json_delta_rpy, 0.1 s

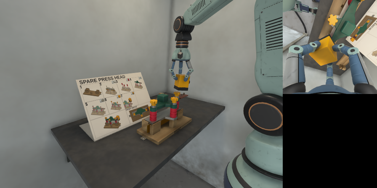R 294 -216 266, 0 1 -100, 93 -36 0, 43, tips 0 -36 146, 12 8 144, -32 18 146. Base. Camera 140 510 391, 44 -85 -29, -89 -46 1

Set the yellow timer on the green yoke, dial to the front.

{"arm": {"position": {"x": -4.9, "y": -16.3, "z": 0.3}, "rotation": {"roll": 0.0, "pitch": 0.2, "yaw": -8.7}, "grip": 0.19}}
